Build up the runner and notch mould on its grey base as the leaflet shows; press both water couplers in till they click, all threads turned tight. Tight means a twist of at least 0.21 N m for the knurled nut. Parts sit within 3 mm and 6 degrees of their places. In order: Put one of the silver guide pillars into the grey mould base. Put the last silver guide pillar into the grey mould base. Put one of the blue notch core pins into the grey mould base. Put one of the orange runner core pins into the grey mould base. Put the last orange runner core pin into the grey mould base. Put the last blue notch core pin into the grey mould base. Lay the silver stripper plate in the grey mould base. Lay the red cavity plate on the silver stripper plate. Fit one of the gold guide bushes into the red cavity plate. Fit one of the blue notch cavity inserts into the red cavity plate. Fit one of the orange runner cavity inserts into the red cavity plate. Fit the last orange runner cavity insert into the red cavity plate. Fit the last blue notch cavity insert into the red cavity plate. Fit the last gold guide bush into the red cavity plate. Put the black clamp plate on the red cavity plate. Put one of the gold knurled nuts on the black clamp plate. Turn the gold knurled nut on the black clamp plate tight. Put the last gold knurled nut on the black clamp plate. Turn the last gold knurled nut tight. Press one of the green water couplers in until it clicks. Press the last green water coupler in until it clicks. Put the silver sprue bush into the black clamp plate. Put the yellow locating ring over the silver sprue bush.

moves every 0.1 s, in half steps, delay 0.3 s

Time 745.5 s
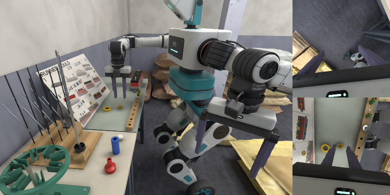C526 R462597443500600501600500492040e468530517 L552585326500600500416500555128e622540344

hold
hold
hold
R500508500
R500516500
R500520500
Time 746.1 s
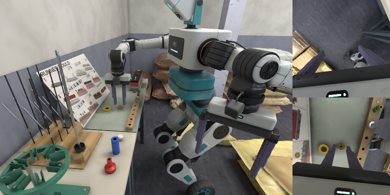C526 R461604441500600500600500492040e469534516 L552585326500600500416500555128e622540344

R500522500
R500520500
R500514500
R500506500
hold
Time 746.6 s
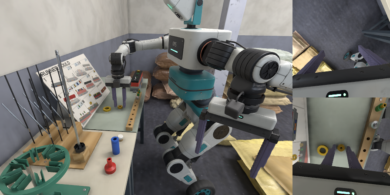C526 R461609441500600500600500492040e469536516 L552585326500600500416500555128e622540344

hold
R500500500500500500460
hold
hold
hold
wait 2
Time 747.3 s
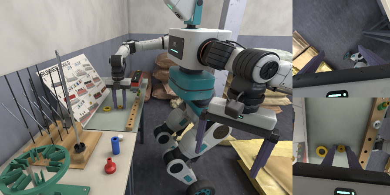C526 R461610441500600500600500492040e469537516 L552585326500600500416500555128e622540344

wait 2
R500488500
R500472502
R501448506
R503430513
R507424532
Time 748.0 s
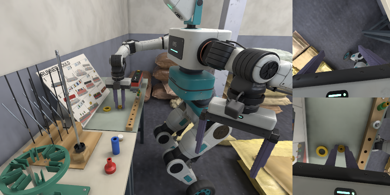C526 R461610441500600500600500492027e469537516 L552585326500600500416500555128e622540344

R513430552
R517444573e505466569
R521458589
R524466597
R523472599
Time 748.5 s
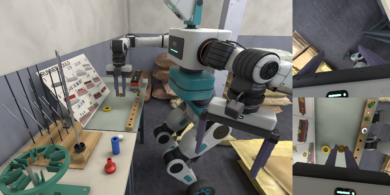C526 R463592448499600499600501492027e468528523 L552585326500600500416500555128e622540344

R523474599
R523476599
R523478599
R525480600
R525482602
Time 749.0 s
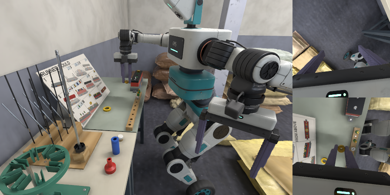C526 R469582474499600499600501492027e475524549 L552585326500600500416500555128e622539344

R523486601
R521496591
R518508576
R513526554
R507540532500500498500
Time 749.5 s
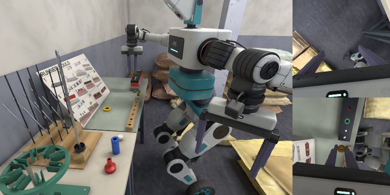C526 R475577502499600499600501492027e492523574 L552585326500600500416500555128e622539344

R503538515
R501528504
R500514500
hold
hold
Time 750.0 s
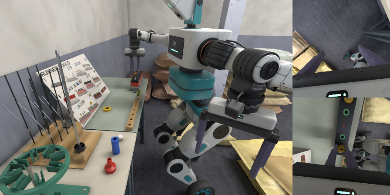C526 R479584515500600499600500492027e505527585 L552585326500600500416500555128e622539344

R500500500
R500502500
R500508500
R500512500
R500514500
R500516502
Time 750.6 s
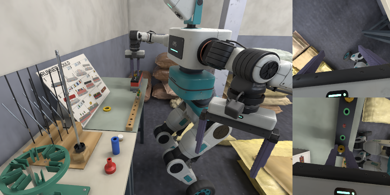C526 R479586515500600499600500492027e505527585 L552585326500600500416500555128e622539344

R500510502
hold
R500500502
hold
R500500502502508500500
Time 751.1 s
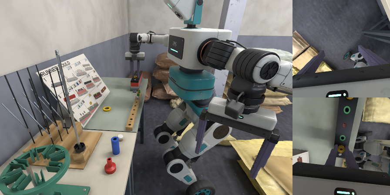C526 R479589514500600499600500492027e505528585 L552585326500600500416500555128e622539344

R500500502502544500500
R500500500500582500500e498494500
R500500500500598500500
R500500500500600500500
R500500500500602500500
R500500500500602498500
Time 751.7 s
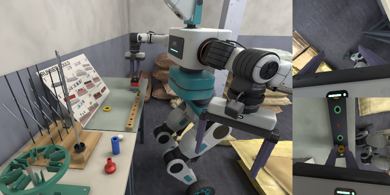C526 R479589514500600499592500460027e505528585 L552585326500600500416500555128e622539344

R500500500500600498500
R500500500500600500500e500494502
R500500500500602500500
R500500500500602500500
R500500500500602500500
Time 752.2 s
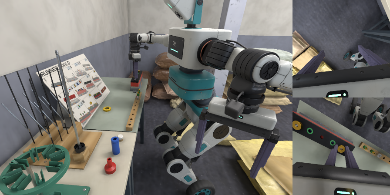C526 R479589514500600500519500402027e505528585 L552585326500600500416500555128e622539344

R500500500500602500500
R500500500500602500500
R500500500500602500500e500494500 Le502500500
R500500500500602500500
R500500500500594500500
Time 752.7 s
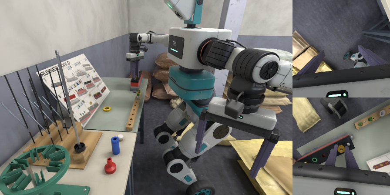C526 R479589514500600500429500429027e505528585 L552585326500600500416500555128e622539344

R500500500498558500500
hold
R500500500500502500500
hold
R500500500500502500511
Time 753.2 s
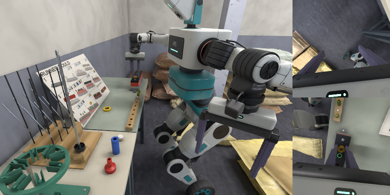C526 R479589514500600500400500505027e505527585 L552585326500600500416500555128e622539344

hold
hold
hold
R500500500500492500500
R500500500500454500500
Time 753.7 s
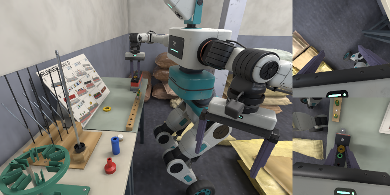C526 R479589514500600499400500507038e505527585 L552585326500600500416500555128e622539344

R500500500500412500500
R500500500500394500500
R500500500500392500500e498496500
R500500500500392500500
R500498500500392502500
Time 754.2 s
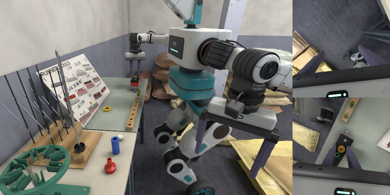C526 R479589514500600499407500462038e505528585 L552585326500600500416500555128e622539344

R500500500500392502500
R500500500500394500500
R500500500500394500500
R500500500500392500500e498496502
R500500500500392500500
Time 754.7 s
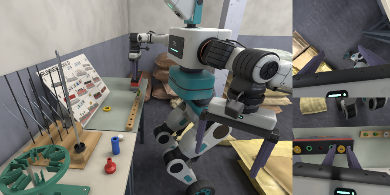C526 R479589514500600500485500401038e505527585 L552585326500600500416500555128e622539344

R500500500500392500500
R500500500500392500500
R500500500500392500500
R500500500500392500500
R500500500500392500500e502494500 Le502500500
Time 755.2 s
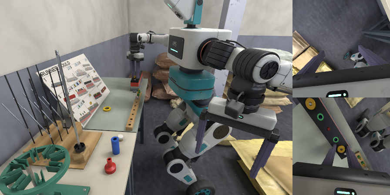C526 R479589515500600500578500437038e505528585 L552585326500600500416500555128e622539344

R500500500500392500500
R500500500500392500500
R500500500500392500500
R500500500500394500500
R500500500500394500500
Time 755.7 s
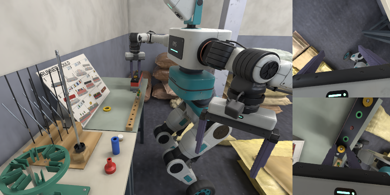C526 R479589514500600500594500535038e505527585 L552585326500600500416500555128e622539344

R500500500500392500500
R500500500500392500500e500496502
R500500500500392500500
R500500500500392500500
R500500500500392500500
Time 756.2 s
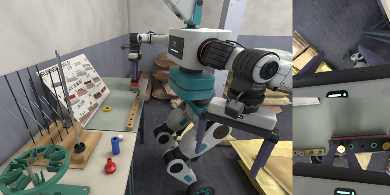C526 R479589514500600500518500598038e505528585 L552585326500600500416500555128e622539344

R500500500500392500500
R500500500500400500500
R500500500500438500500e498494500
hold
hold
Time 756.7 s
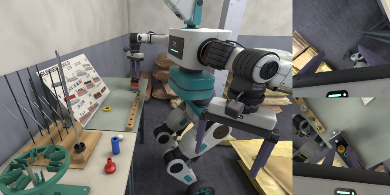C526 R479589514500600499425501566038e505528585 L552585326500600500416500555128e622539344

hold
R500500500500500500462
hold
hold
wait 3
R500500500500508500500
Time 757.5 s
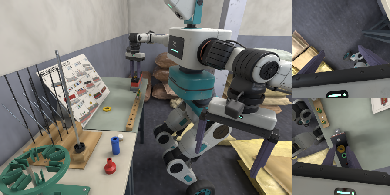C526 R479589514500600499414501552038e505528585 L552585326500600500416500555128e622539344

R500500500500546500500
R500500500500586500500
R500500500500604500500
R500500500500608500500
R500500500500608500500
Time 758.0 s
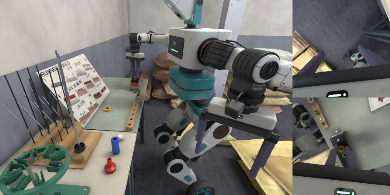C526 R479589514500600499423501564027e505528585 L552585326500600500416500555128e622539344

R500500500500608500500e498494500
R500500500500608500500
R500500500500608500500
R500500500500608498500
R500500500500608498500
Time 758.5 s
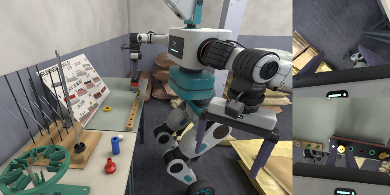C526 R479589514500600499515501599027e505528585 L552585326500600500416500555128e622539344

R500500500500608500500
R500500500500608500500
R500500500500608498500e500494500 Le502500500
R500500500500608500500
R500500500500608500500
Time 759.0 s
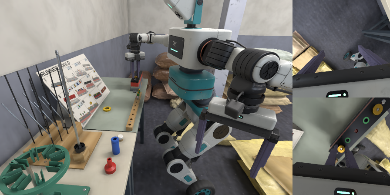C526 R479589514500600500593501538027e505528585 L552585326500600500416500555128e622539344

R500500500500606498500
R500500500500608500500
R500500500498608500500
R500500500498608500500e502496502
R500500500500608500500
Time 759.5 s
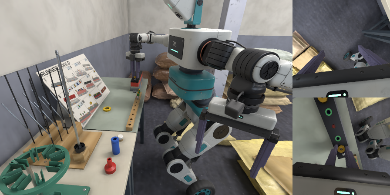C526 R479589514500600500580500440027e505528585 L552585326500600500416500555128e623539344

R500500500500608500500
R500500500498608500500
R500498500498608500500
R500498500500608500500e500494502
R500498500500608500500 Le498506500
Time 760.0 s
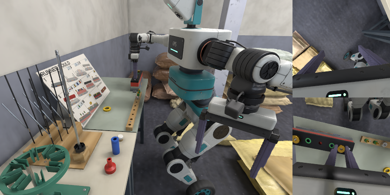C526 R479589514500600500489500401027e505528585 L552585326500600500416500555128e623539344

R500498500498608500500
R500498500500608500500
R500498500500600500500e498496500
R500498500500562500500
hold
